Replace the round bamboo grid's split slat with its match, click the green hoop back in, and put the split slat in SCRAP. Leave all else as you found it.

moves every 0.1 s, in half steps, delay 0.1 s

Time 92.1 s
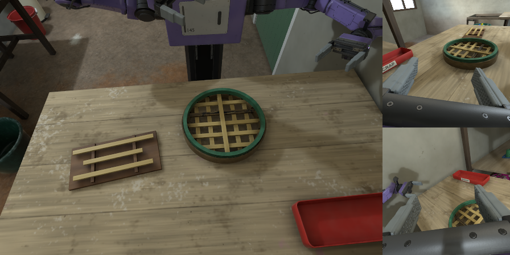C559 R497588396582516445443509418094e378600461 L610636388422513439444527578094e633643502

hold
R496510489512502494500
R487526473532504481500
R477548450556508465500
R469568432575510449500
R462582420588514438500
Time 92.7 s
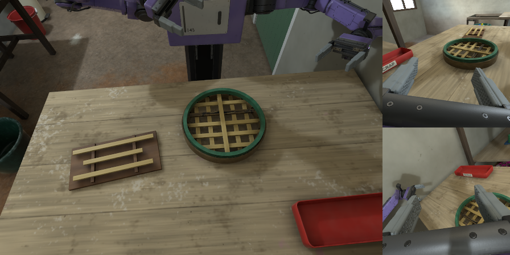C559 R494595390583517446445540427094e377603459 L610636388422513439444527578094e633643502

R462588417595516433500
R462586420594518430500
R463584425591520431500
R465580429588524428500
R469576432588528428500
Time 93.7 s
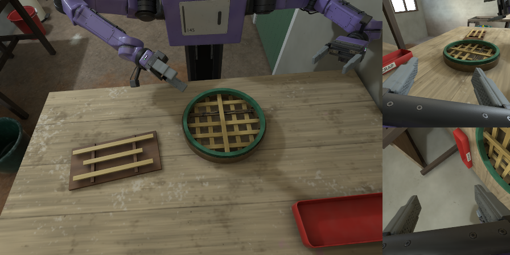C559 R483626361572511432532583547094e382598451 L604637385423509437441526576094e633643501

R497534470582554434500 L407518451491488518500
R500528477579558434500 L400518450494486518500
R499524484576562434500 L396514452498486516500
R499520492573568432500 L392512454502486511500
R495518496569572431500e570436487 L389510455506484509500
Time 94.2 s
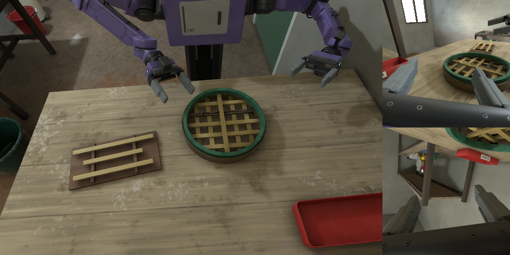C559 R483632356547527416583519553094e396580446 L583640374428497430432521570094e635645495

R493516500562576429500e562452484 L386508455509484504500
R490516503555580429500e552468481 L385506454514484501500
R491516506551582428500e545478476 L385506454520482497500
R491516508545582429500 L385504454522482494500
R491516508541580428500 L386504455529480491500
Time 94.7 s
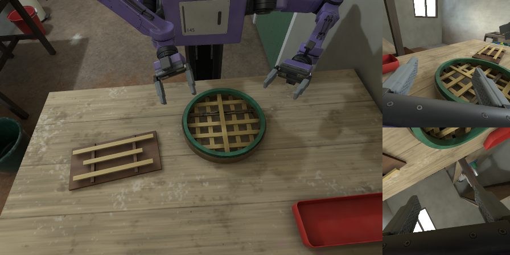C559 R481635356515547413591458493094e408573442 L559642363437505422423514563094e640634476

R493518510536582427500 L387508458534482488500
R496520509536584425500 L391514462540482483500e463404348
R500522510536588422500 L400516463544482481500e445394357
R503522512534588421500 L409518468548482479500e425384370
R503524512533588422469 L421516472551482475485e409376388
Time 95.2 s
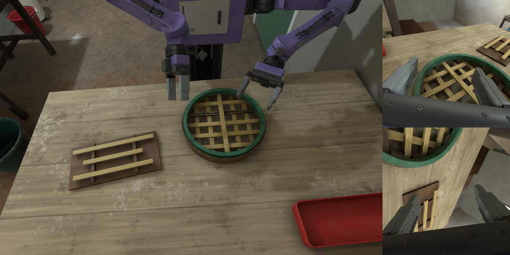C559 R481640358495568427532432434094e412575434 L537644354450534420416505555094e633611445

R503522512532586427500 L432516477555482473500
R506522512532586429460 L442516484557482473471
R509524512531588431467 L454514491560484473500
R509524512531590431460 L462510497560484473460
R510522513533592432469 L469504505562486474471
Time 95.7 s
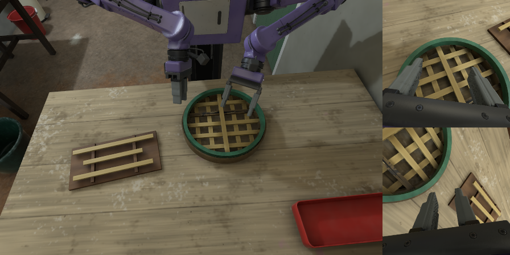C559 R482645361496587450449455426014e411582427 L525647350470573438410501544054e611588428

R512520511533592432500 L474498511561486475500
R511518508530582443500 L481496516551490478500
R508514506523566455500 L488494513539494484500
R506508505516544472500 L494494511524496491500
R505502504508524483500
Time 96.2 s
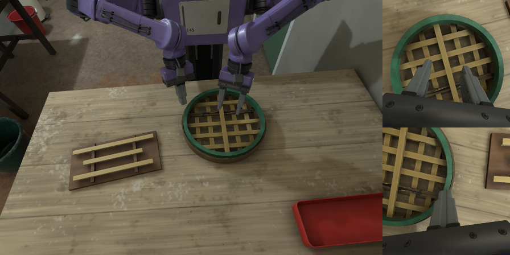C559 R484648362509594467408495461000e408589424 L521647352486592465408500538050e597583422

hold
hold
hold
hold
B500500506
R500500500 B500500520
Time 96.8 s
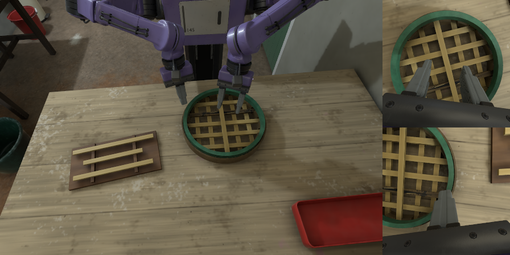C559 R484648363511594469405501467000e407591424 L522647353487594467407500537050e595583421

B500500539
R506500499 L504500501 B500500554
R506500499500498503500 L507500500500500500500 B500500561
R504500501 B500500559
B500500548
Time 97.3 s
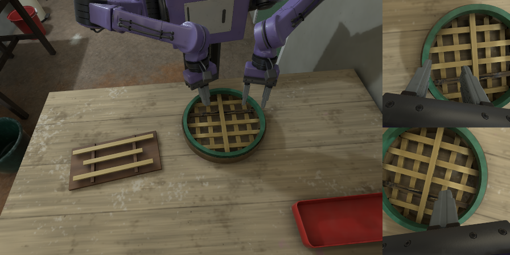C559 R510649361516595472414500449000e422591406 L548647358493594465402500519050e607583439

L497498500 B500500532
R496500499
R494500498 L494500498
hold
hold
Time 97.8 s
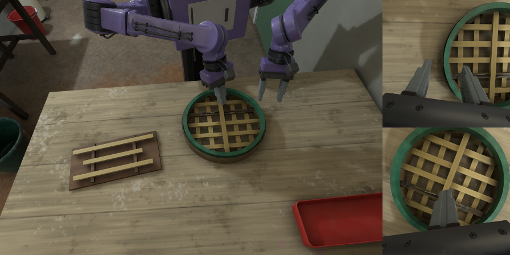C559 R516649361518594473417500445000e427591402 L555647360495594465401500514050e609583445

hold
hold
hold
R500502500 L498502499500500500471
R504518495 L499516494
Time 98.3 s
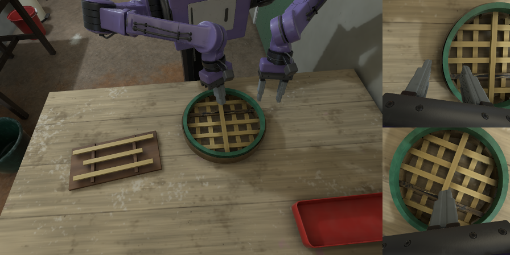C559 R516649361518594473417500445000e427591402 L555647360495594465401500514045e609583445

R508540489 L497534488
R514570478 L497560478
R517590470 L495578469
R517592470 L494584468
R514580478 L494576471
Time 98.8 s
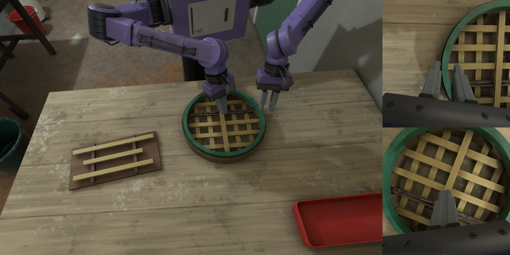C559 R519663357518595473417500445000e431596397 L554659355495594465401500514021e607588439

R509562484498502499500 L497562478
R507546490 L498548483
R505528494 L498530489
R502514497
hold
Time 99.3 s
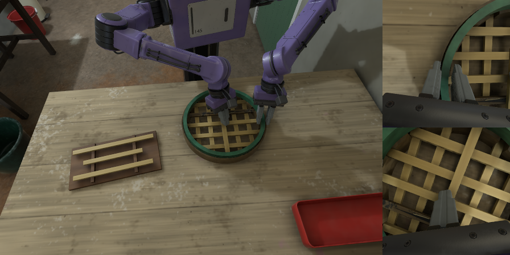C559 R521671354518594472416500445000e433600395 L554668352495594465401500514021e606593435

hold
L501502498500500500479
hold
hold
L498500499
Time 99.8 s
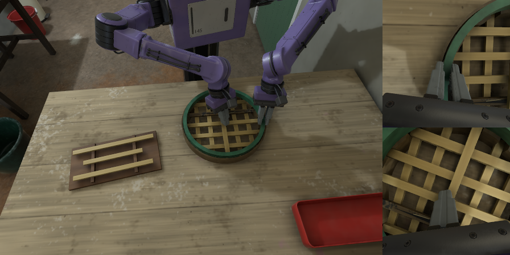C559 R521671354518594472416500445000e433600395 L554669352496594465401500513013e606593435

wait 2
L498494499
L498488499
L498480499
L500474500
L501472498
L501470498
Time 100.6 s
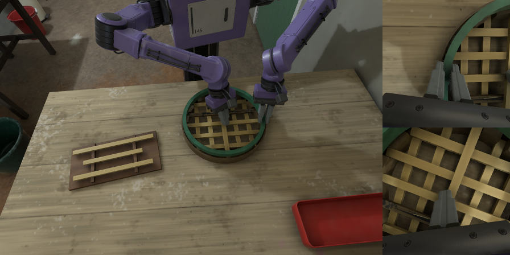C559 R521671354518594472416500445000e433600395 L554666352496594465401501514013e605592435

L500478497500500503500
hold
L501498498
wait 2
L500500500
R500506500 L503498500
R496490505 L514492501500494503500
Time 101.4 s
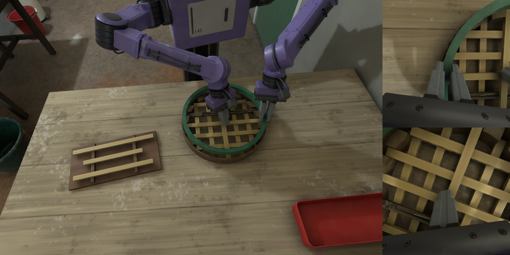C559 R521671354518594472416500445000e433600395 L554662352496594465401500514013e605591436

R493466512500500500510 L532486504500484503500
R488426526500508500509 L568486513500466503500
R483396542500520500535 L602490521500452500500
R488398556500546500500 L630496527500440500500
R495422564502568501500 L643498529502432501500
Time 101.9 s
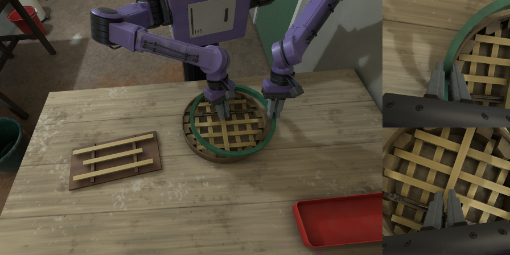C559 R519659359516594471413500451037e430593399 L566660354503594465400500492013e611588442

R501448558502576501500 L647500530502430501500
R504466548500568500500 L649500531502428501500e535490546
R502482531500544500500 L649500531500428500500
R501492516500522500500 L645500530500430500500
L631516528500436500500
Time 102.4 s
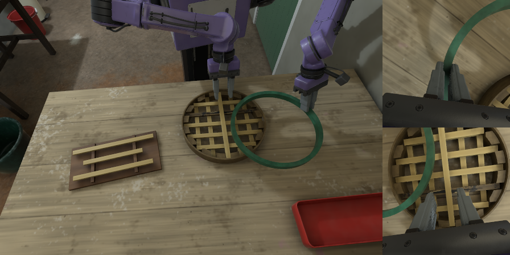C559 R519649369502594467400500494037e436585402 L598660361520594471418500443013e619587452

R500500500 L612534524500446500500
L575558516500464500500
L543570509500480500500
L516572505
L504560501
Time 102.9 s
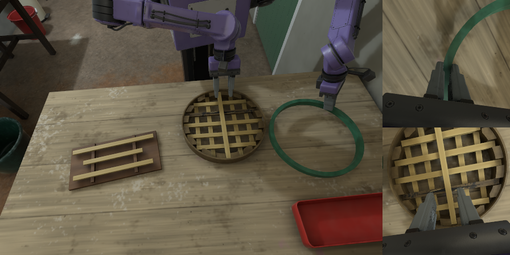C559 R519649370501594467400500496037e436585402 L617670365528594480440501420013e623591452

L500538500
hold
hold
L499502502499500502500
hold
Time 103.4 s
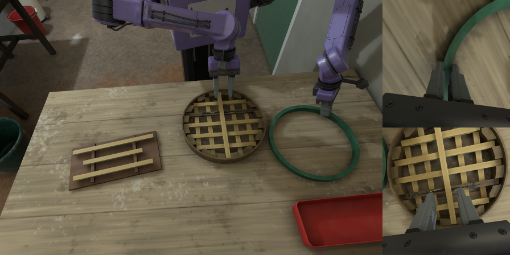C559 R519649370501594467400500496037e436585402 L617676365528594479440500420013e623593451

R500504500
R499518494
R500538487
R501566476
R501586468
R501592468
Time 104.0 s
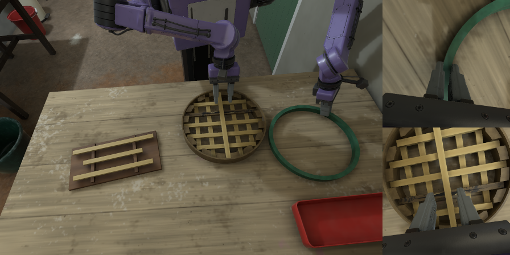C559 R519659366501594467400500496037e437589399 L617676365528594479440500420013e623593451

R500586470
R501570476500500500500
R502556481
R501534488
hold
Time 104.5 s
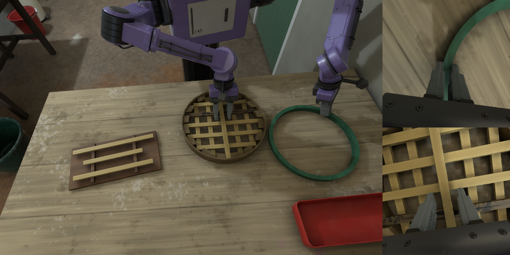C559 R519674361501595468400500496037e440597395 L617676365528594480440501420013e623593451

hold
R500500500500500500462
hold
hold
hold
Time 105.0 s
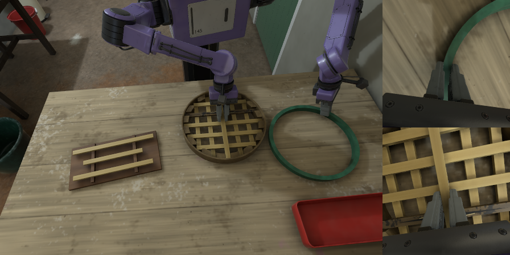C559 R519674361501595467400500496014e440597395 L617676365528594480440500420013e623593451

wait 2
R500482500
R501466498500496500500
R500452490500480500500
R498454479500460500500
R497470468500438500500
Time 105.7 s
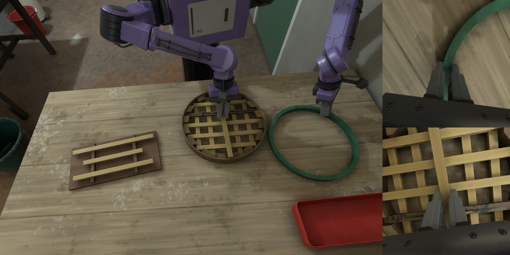C559 R519668359504595468401500486014e438595397 L617676365528594479440500420013e623593451

R496486462500424500500
R495498459500416500500
R495502456500412497500
R494502458500412497500
R494502458498412499500
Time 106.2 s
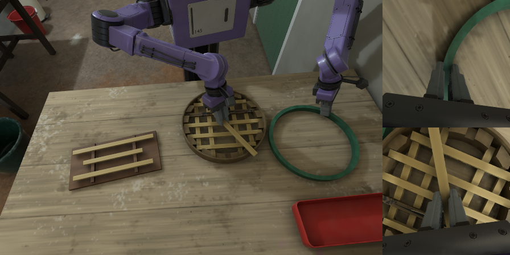C559 R518666351522595477427500432014e430600396 L617676365528594480440501420013e623593451

R494502461498412499500
R493504460500410500500
R493502460500410500500
R491504461498414499500
R493516472498434499500
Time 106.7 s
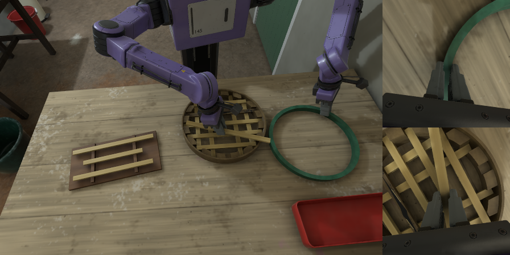C559 R517667343532595493478501403014e430605395 L617676365528594480440501420013e623593451

R496526482498456499500
R499522492
R500512497499490502500
hold
R500500500500498500500
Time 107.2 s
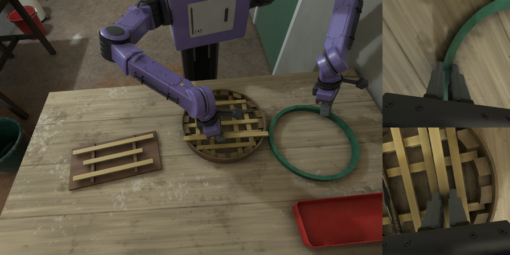C559 R516670340533595501504500400014e434609392 L617676365528594480440501420013e623593451

hold
hold
R500500500500500500523
hold
hold
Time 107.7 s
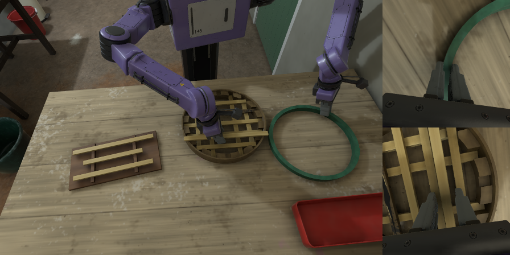C559 R516670340533594501504500400037e434609392 L617676365528594480440501420013e623593451

hold
R500498500
R500486500
R500470503
R500446517
R496432539
R492440574
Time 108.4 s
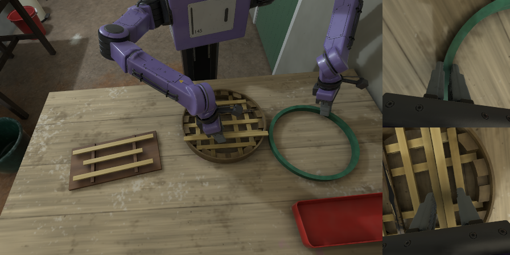C559 R516664341533594501504500400037e432605394 L617676365528594480440501420013e623593451

R488458600500500503500
R485476614
R486482612
R490486590
R494490565
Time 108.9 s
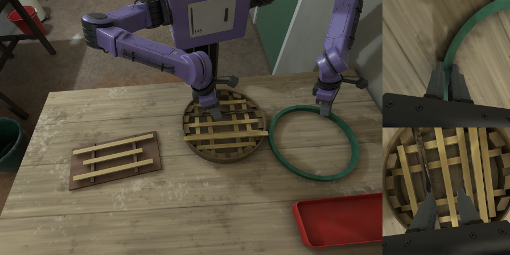C559 R513656362532595501504499400037e420600400 L617676365528594480440501420013e623593451

R495496536
hold
hold
hold
R507514500
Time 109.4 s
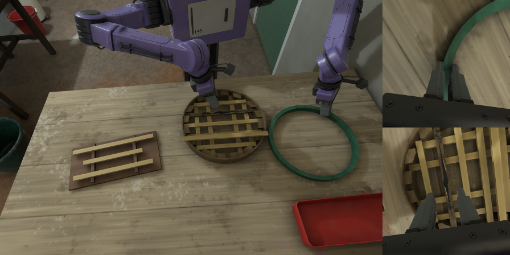C559 R512655369532595501504500400037e417600402 L617676365528594480440501420013e623593451

R512530501
R519554502
R523570502502498501500
R525576503
R523570502
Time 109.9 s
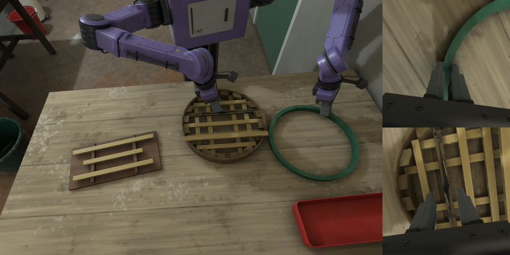C559 R516666369531595502505501400037e421604398 L617676365528594480440501420013e623593451

R519558502
R514546501
R510528500
R506514499
hold
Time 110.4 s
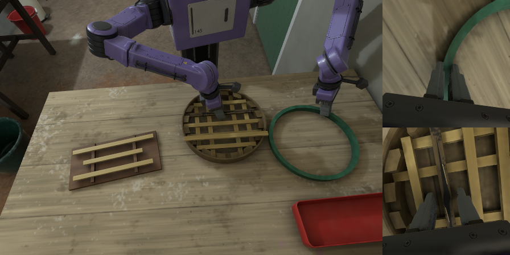C559 R519675369531595502505501400037e424607396 L617676365528594480440501420013e623593451

R500502500498500499462
R500500500
hold
R500500500500500500500
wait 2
R500480500
R500460500500502500500
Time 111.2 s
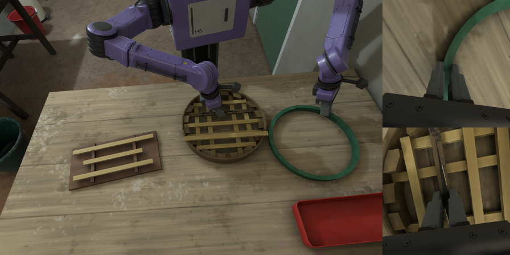C559 R519676369531595502505500400014e424607396 L617676365528594480440501420013e623593451

R493430500500506500500
R478418499500516500500
R446432495500542500500
R414460491502566501500
R391486489502584501500
